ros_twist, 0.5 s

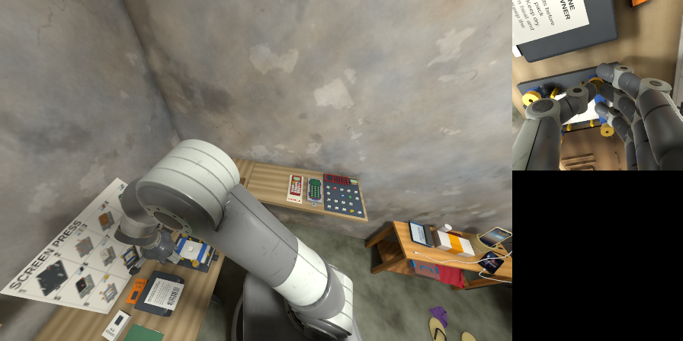R 247 493 81, 2 3 -100, 52 86 4, 2, tips 0 -13 177, 30 7 178, 0 12 180, -30 7 178. Base. Camera 18 152 831, 67 -3 -74, -5 -100 0

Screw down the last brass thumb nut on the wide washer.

twist: {linear: {x: 0.001, y: -0.001, z: 0.000}, angular: {x: 0.00, y: 0.01, z: -1.58}}
gripper: {position: 0.000}
thumb: {thumb_x: 0.000, thumb_y: 0.041, thumb_z: -0.024}
index: {index_x: 0.000, index_y: -0.024, index_z: -0.011}
middle: {middle_x: 0.000, middle_y: -0.022, middle_z: -0.011}
ring: {ring_x: 0.000, ring_y: -0.021, ring_z: -0.010}
cmd_vel: {linear: {x: 0.000, y: 0.000}, angular: {z: 0.000}}
